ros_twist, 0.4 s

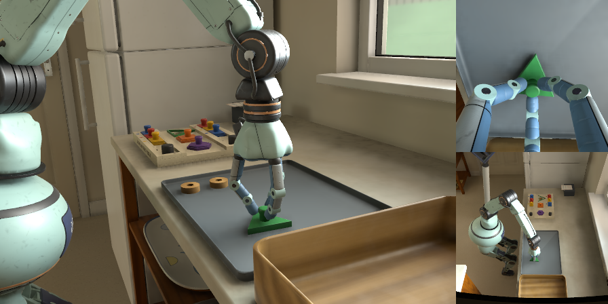R 351 -324 39, -1 0 -100, 88 -48 -1, 19, tips 0 -17 147, 15 9 147, -16 10 148. Base. Camera 43 -945 321, 36 90 -26, 92 -38 -5

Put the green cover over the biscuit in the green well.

twist: {linear: {x: 0.000, y: 0.000, z: 0.022}, angular: {x: 0.00, y: 0.00, z: 0.00}}
gripper: {position: 0.001}
thumb: {thumb_x: 0.000, thumb_y: 0.029, thumb_z: -0.009}
index: {index_x: -0.018, index_y: -0.007, index_z: -0.011}
middle: {middle_x: 0.032, middle_y: -0.016, middle_z: -0.014}
cmd_vel: {linear: {x: 0.000, y: 0.000}, angular: {z: 0.000}}
